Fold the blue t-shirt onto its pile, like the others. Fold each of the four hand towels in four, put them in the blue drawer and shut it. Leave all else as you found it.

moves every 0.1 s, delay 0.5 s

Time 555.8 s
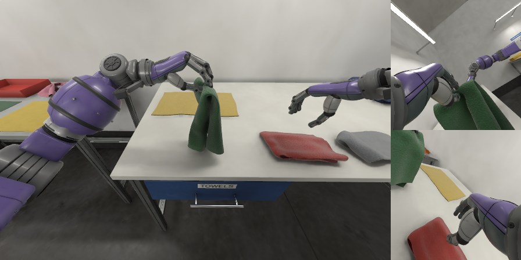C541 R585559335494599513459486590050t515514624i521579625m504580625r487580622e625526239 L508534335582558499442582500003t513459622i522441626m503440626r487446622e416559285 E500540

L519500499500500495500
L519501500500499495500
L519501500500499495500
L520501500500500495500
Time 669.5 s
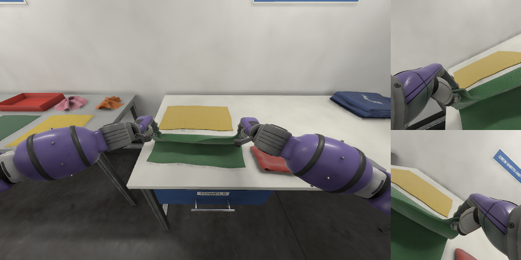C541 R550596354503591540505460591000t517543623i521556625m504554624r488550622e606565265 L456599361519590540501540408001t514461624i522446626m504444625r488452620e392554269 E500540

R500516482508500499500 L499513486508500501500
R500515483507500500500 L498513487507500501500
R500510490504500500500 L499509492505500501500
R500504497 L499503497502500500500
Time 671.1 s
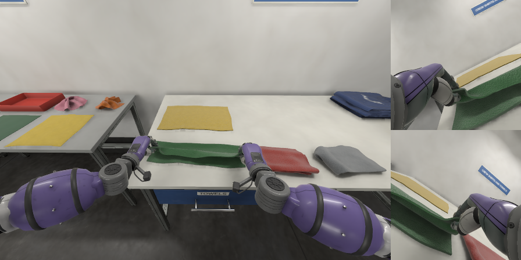C541 R549609339504579561506439579000t517544623i521556625m504554624r488550622e610574249 L455609349518578560500561421001t514461624i522446626m504444626r488452620e389566256 E500540

R502503490 L499503491
R502503491 L500503491e497497497
R501505495 L500505494500500502500
R500508498 L499506498500500504500
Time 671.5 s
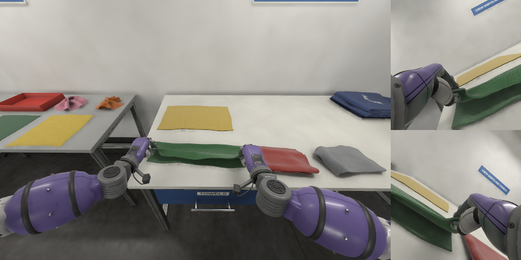C541 R549609336504579561506439579000t517544623i521556625m504554624r488550622e610574248 L455610347518578560500561421001t514461624i522446626m504444626r488452620e389566255 E500540

R500510500 L500508501500500505500
R501509501 L500508501501500505500
R501508501 L500508501501500505500
R501508501 L500507501501500505500
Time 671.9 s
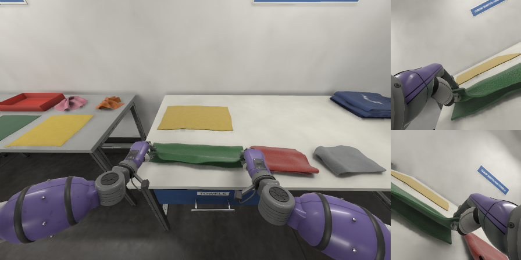C540 R550611333504579561506439579000t517544622i521556625m504554624r488550622e611574246 L455611343517578560500561421001t514461624i522446626m504444626r488452620e388566253 E500540

R501506501
hold
L499501500
hold
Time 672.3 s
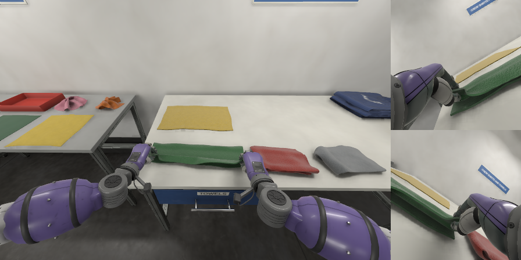C541 R550614333504579561506439579000t517544622i521556625m504554624r488550622e610576245 L455615343512578561495562421001t514461624i522446626m504444626r488452620e389567254 E500540

Lt503481493
R500500500t500516493i499487495m500496498r500502500 L499500501t502486495i499508496m500505498r500498501
R501499500t499502499i500496498m500501500r500506500e501497503 L499499501t501496499i499502499m500501499r500493501
R501498500t498492502i500503500m500505501r500507500 L499498500t501504500i499496499m500497499r500488501
Rt498492502i500502500r500507500 L498498500t501504501i499498500m500499500r500491501
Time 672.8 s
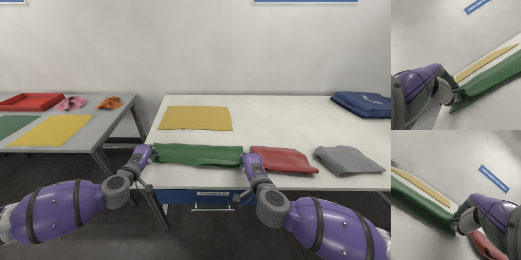C541 R550616333504579561506439579000t517544622i521556625m504554624r488550622e610576245 L455616343510578561494562422001t514460624i522446626m504444626r488452620e390568254 E500540

R501499500t497487502i500505500m501507501r500508500 L499498500t500508500i500493499m500495499r500491501
R500498500t498494501i500503500m500503501r500504500 L500498500t500505500i500496500m500497500r500497500
Rt499494500i500506500m500505500r500506500 Lt500506500i500494500m500494500r500494500
R500498500t500500499i500501500m500501500r500502500 L500498500t500502500i500498500m500497500r500498500
R500498500t501495500i500505500m500505500r500506500 Lt500505500i500495500m500495500r500494500
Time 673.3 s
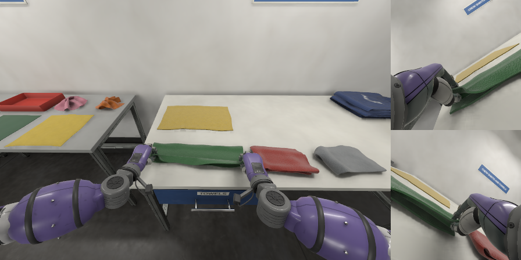C541 R550615333505579561506439579005t516538624i521558625m504558625r488556622e610575246 L454615343510578561494562422005t515463624i521443625m504442625r488442621e389568254 E500540

R500498500t501499500i500501500m500501500r500502500 L500498500t500503500i500498500m500498500r500498500
R500498500t500494500i500506500m500506500r500506500 L500498500t500506500i500494500m500495500r500494500
R501498499 L500498500
R502498495t500496500 L498498495
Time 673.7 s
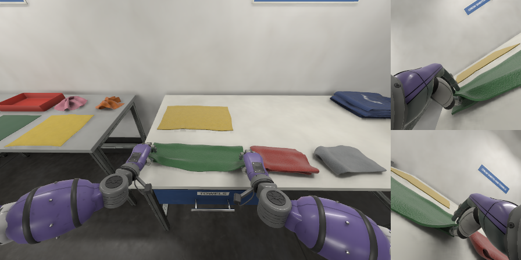C541 R550614333505579561506439579017t514531625i521563625m504563625r488563622e610575246 L454614343510578561494562422017t515469624i521437625m504437625r488436622e389567254 E500540

R503498490 L495499490r500499500
R503498488 L494499487
R503498488 L494499488
R503498488 L494499488
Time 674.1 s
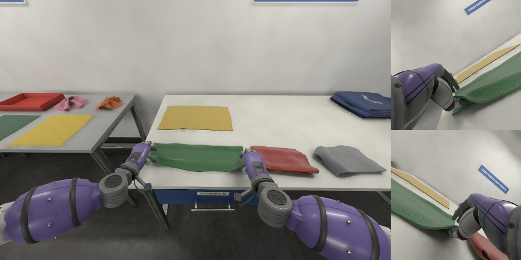C541 R550613333505579561506439579027t515526624i521568625m504568626r488568622e611575246 L454613343510578561494562422028t515474624i521432625m504432625r488431622e389567254 E500540

R504498488 L494498488
R504498488 L494499488
R504496488 L494497488
R504486493 L495487492
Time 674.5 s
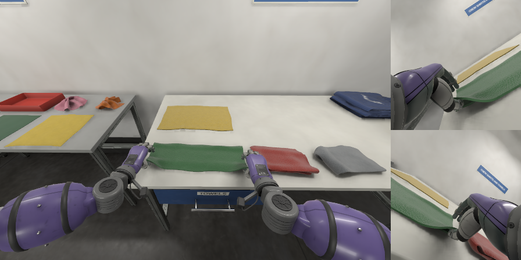C540 R552613328505579561506439579030t515524624i521569626m504569626r488569622e613573243 L452613338510578561494562422030t515476624i521430625m504431625r487430622e386565250 E500540

R505476497 L496476495
R506470499 L497471497e492480498
R507469499 L498470497
R507469499 L497470497
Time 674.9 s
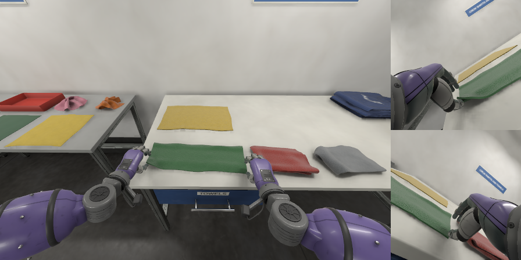C540 R553612323504579561506439579030t515524624i521569626m504569626r488570622e615571240 L450612334510578561494562422030t515476624i521430625m504431625r487430622e384563247 E500540

R505472499e508480501 L497474497
R503481499 L498482499
hold
L500499500
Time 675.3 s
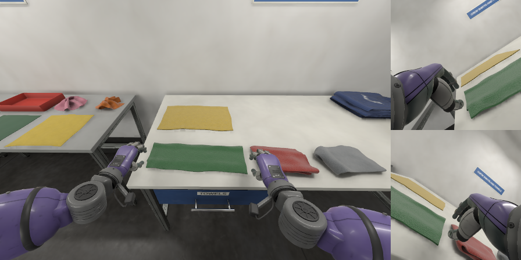C541 R556600322505579561506439579030t515524624i521569626m504569626r488570622e619563239 L448601331510578561494562422030t515476624i521430625m504431625r487430622e380555244 E500540

hold
R500501501t500499500i500501500m500501500r500501500 L500501501499500500500t500501500m500499500r500499500
R498505506495500500500 L503504506495500501500
R495508512490500501500t500498500i500502500m500502500r500502500 L506508511490499502500t500502500i500499500m500498500
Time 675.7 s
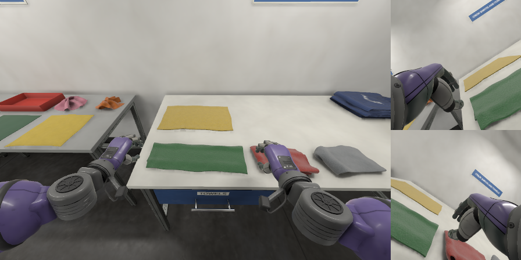C540 R557592321504579561506439579030t515524624i521569626m504569626r488570622e621558239 L447593331510578561494562422030t515476624i521430625m504431625r487430622e379551243 E500540

R493510515488500501500i500501500 L507510514488499502500r500499500
R492510515488500501500t500498500i500502500r500502500 L507510514487499501500t500502500i500498500m500498500r500498500
R492510514488500501500i500501500 L507509513487499501500
R493510514487499501500t500498500i500502500m500501500r500502500 L508509513488499502500t500502500i500498500m500498500
R493510515487499501500r500501500 L508510513488500502500r500499500
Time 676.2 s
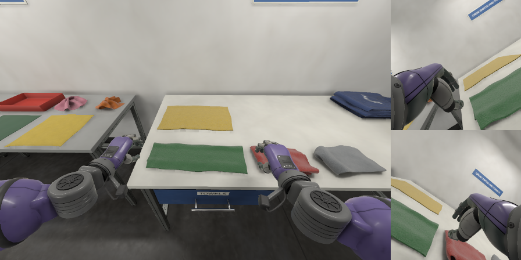C540 R557593323505582557506442582031t515524624i521570626m504570626r488570622e620559242 L448594332509581557493558419031t515476624i521430625m504430625r487429622e380552246 E500540

R493510515488499501500t500498500m500502500r500502500 L507510513488500502500t500502500i500498500m500498500r500499500
R492510515488500501500i500501500r500501500 L507510514488499502500m500499500r500499500
R493510515488500501500t500498500i500501500m500502500r500502500 L508510514487499502500t500502500i500498500m500499500r500498500
R493511515487500501500i500501500r500501500 L508510514487499501500m500499500e515497524
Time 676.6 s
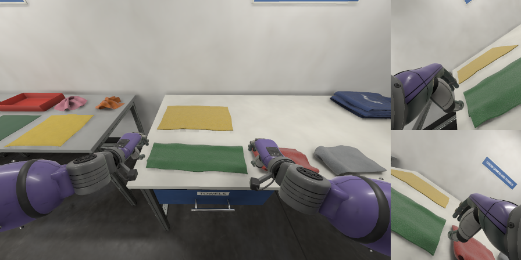C540 R553598329503591542507458591035t515522624i521572626m504572626r487572622e616563249 L451599337506591541494542409035t515478624i521428625m504428625r487427622e384554255 E500540

R493511515488499500500t500498500i500502500m500502500r500501500 L507510513488499501500t500502500m500498500r500498500
R492511514488499500500r500501500 L507510513488499502500
R493511513489500501500 L507510512489500502500
R496510508493500501500e491500512 L504509508493500501500
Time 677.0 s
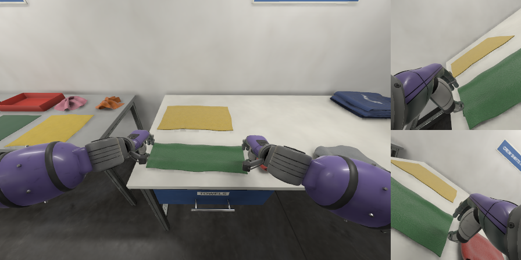C540 R550603334501597524506476597038t515520624i521573626m504573626r487574622e611565258 L454604342503597524493524403038t515480624i521426625m504426625r487426622e390555264 E500540

R499509503e497500504 L501509503
R500510500e500502499 L500510500
R500510499 L500510499
R500511499 L500511500
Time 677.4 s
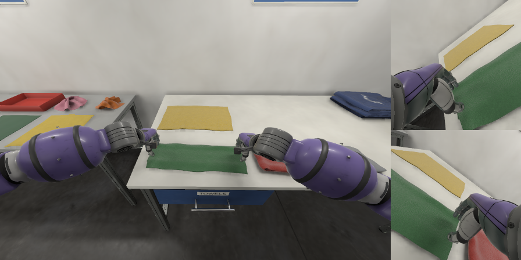C541 R547608340501600506506494600042t515518624i521575626m504575626r487576622e604567266 L457609347501600506494506400042t515482624i521425625m504425625r487424622e397555274 E500540

R500510500 L500510500
R500510500 L500510500
R500509500 L500510500
R500506500 L500506500
